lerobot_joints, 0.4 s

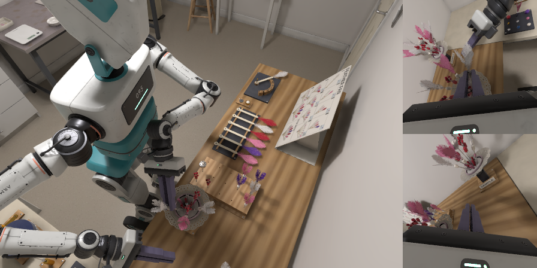R joints 79 118 -121 133 139 7 -12, 376 -398 136, 84 20 -50, -30 -59 -75, 4. L joints 68 -9 -79 105 44 -77 12, 330 -261 209, 28 -61 -74, -94 -3 -33, 11. Torso joints 372. Base. Camera 516 -488 1006, -18 55 -82, 96 29 -1
{"right_j1.pos": 79.2, "right_j2.pos": 118.2, "right_j3.pos": -120.7, "right_j4.pos": 133.3, "right_j5.pos": 139.0, "right_j6.pos": 7.4, "right_j7.pos": -11.6, "right_grip.pos": 3, "left_j1.pos": 68.4, "left_j2.pos": -8.9, "left_j3.pos": -78.8, "left_j4.pos": 105.3, "left_j5.pos": 43.8, "left_j6.pos": -77.1, "left_j7.pos": 12.2, "left_grip.pos": 9, "t1.pos": 372.5, "forward.pos": 0.0, "left.pos": 0.0, "turn_left.pos": 0.0}

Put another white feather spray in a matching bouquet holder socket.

{"right_j1.pos": 79.1, "right_j2.pos": 118.2, "right_j3.pos": -120.7, "right_j4.pos": 133.3, "right_j5.pos": 139.1, "right_j6.pos": 7.4, "right_j7.pos": -11.6, "right_grip.pos": 5, "left_j1.pos": 67.5, "left_j2.pos": -7.8, "left_j3.pos": -79.6, "left_j4.pos": 105.6, "left_j5.pos": 43.1, "left_j6.pos": -76.1, "left_j7.pos": 11.9, "left_grip.pos": 6, "t1.pos": 372.4, "forward.pos": 0.0, "left.pos": 0.0, "turn_left.pos": 0.0}
